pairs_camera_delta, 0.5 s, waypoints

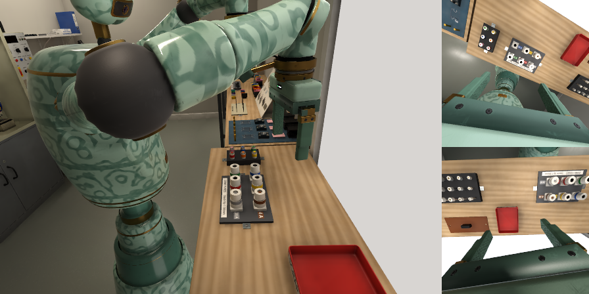R 133 -14 467, 6 89 46, -16 -45 88, 102. L 54 -231 728, 6 89 46, 17 44 -88, 102. Base. Camera 563, -6 -89 -46

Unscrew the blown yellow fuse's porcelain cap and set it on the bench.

R: position x=-1 y=+44 z=+183 rotation rx=+0.9 ry=+12.0 rz=+5.9 grip=-50 | L: position x=+49 y=+97 z=+153 rotation rx=+0.3 ry=+4.8 rz=+2.8 grip=-65 | base forward=+0 left=+0 turn_left=+0.0
